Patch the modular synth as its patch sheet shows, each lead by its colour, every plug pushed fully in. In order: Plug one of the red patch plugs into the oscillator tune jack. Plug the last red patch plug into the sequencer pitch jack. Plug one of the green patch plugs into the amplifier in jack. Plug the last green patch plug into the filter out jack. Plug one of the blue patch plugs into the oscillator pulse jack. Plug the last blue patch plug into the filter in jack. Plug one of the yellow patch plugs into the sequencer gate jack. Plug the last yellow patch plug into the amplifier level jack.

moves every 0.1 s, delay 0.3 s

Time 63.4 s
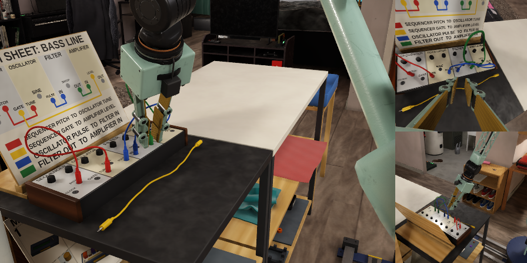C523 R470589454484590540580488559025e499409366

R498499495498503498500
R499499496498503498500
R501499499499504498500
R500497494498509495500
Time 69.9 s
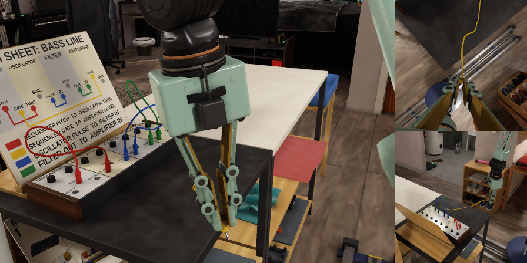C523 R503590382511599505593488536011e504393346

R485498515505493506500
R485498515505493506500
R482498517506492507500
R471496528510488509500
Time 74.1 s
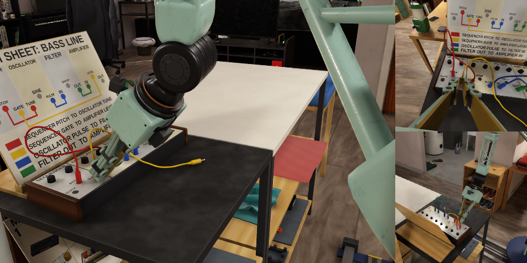C523 R446600433444576532550500586011e500421378

R500500500
R501499499
R505493497
R510487495501500499500
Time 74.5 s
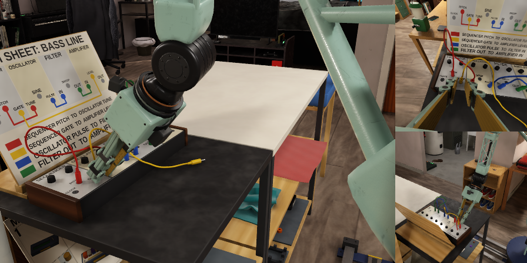C523 R446600433444577532550500586025e500421378

R514484494503497493500
R515483496505492485500
R516484499507488479500
R517486502507487476500
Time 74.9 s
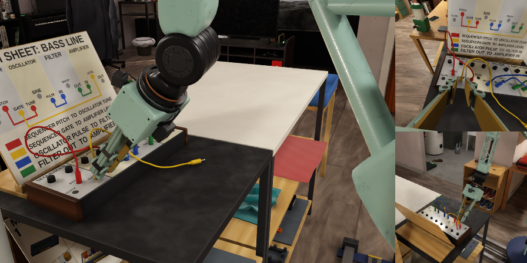C523 R450595432447578533549496587025e502415374

R517488506506487475500
R517489510505487475500
R517492513504489477500
R516494514504491480500
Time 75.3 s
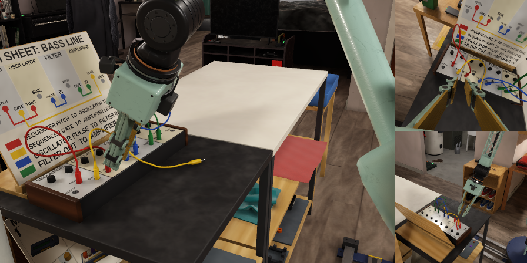C523 R457590432463587533530477593025e500407364

R515494516503492482500
R518494522502492480500
R521494526501492478500
R524496531500491476500
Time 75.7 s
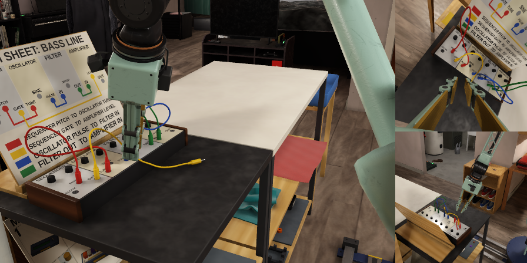C523 R465587438487593535502465594025e495403358

R529498538500491474500
R532505543498492472500
R533511545497493471500
R530518541496494472500
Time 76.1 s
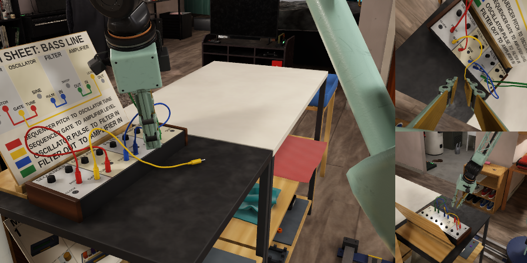C523 R474586448508594534481468593025e491406360

R525526536495495474500
R520532529496496478500
R513533518498498485500
R507529509499499491500
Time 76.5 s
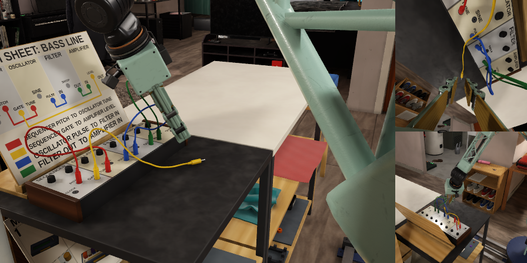C523 R488593468542586528460490591025e481427377

R502520504500499495500
R500512502
hold
R500501500
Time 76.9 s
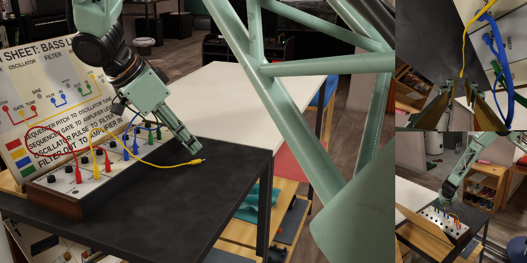C523 R492605473553581524458501591025e476441386

hold
hold
R500506499500501500500
R501512498500502500500
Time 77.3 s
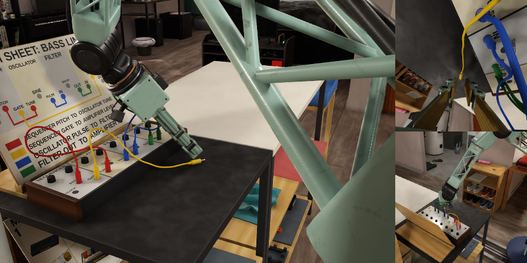C523 R492606473554580525458500591025e475444387

R501514499
R500512500
R500508500
R500505500501500500475
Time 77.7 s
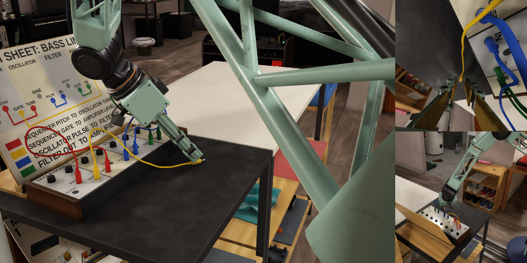C523 R493610473555580524459500591025e474447389

R500502500
R500502500500500500500
R500501500
hold
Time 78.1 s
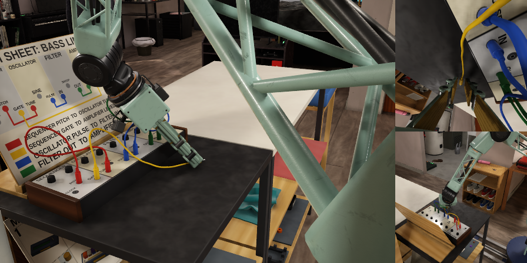C523 R492613473555580525459499591013e473448390

hold
R499494502501500500500
R497487505502500502500
R495482507506501507500
R495482509510503514500
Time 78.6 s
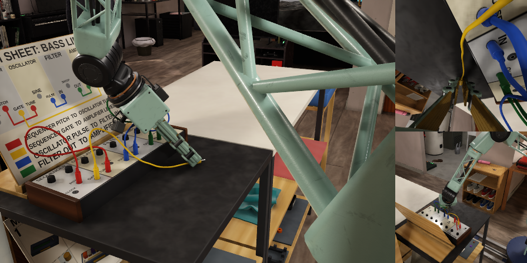C523 R492612473555580525459499591011e473448390

R495483509512504520500
R495483510512505524500
R495485510511507526500
R495487510509507527500
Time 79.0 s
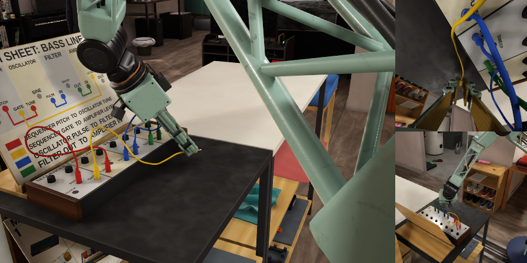C523 R490606476545583532464484592011e477441386

R495489509507507528500
R495490508504508529500
R495491508503508530500
R495491510502508530500
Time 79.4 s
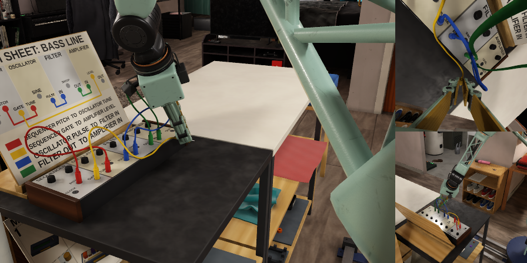C523 R487599481515589544487458590011e494426381

R495492510502509532500
R494494509500509534500
R493493513498508535500
R492496511496507535500
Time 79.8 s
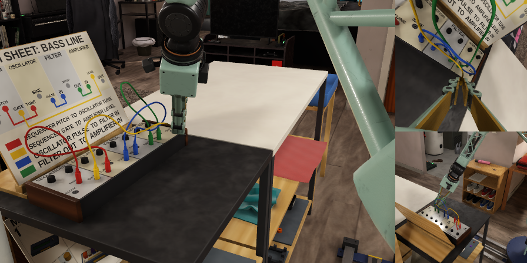C523 R485595484484587547519456588011e509423382

R491497511494505534500
R491498511493503533500
R490501510493501527500
R491503509495499520500
